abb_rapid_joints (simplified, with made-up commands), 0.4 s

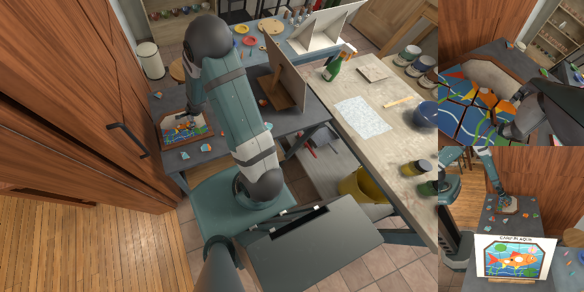R joints -7 43 120 -9 15, 526 84 40, -20 13 -97, 97 -9 -21, 31, tips 15 15 124, 15 77 125, 6 43 69. Torso joints 727. Base. Camera -3 149 817, 40 -17 -90, -40 -92 0
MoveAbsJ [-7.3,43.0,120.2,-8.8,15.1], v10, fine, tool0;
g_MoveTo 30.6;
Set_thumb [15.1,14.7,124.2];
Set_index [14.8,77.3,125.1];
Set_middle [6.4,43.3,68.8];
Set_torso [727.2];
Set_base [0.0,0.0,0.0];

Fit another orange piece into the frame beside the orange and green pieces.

MoveAbsJ [-7.6,44.0,120.4,-10.7,15.0], v20, fine, tool0;
g_MoveTo 15.6;
Set_thumb [15.5,18.8,123.9];
Set_index [15.2,73.2,124.7];
Set_middle [6.3,43.3,68.7];
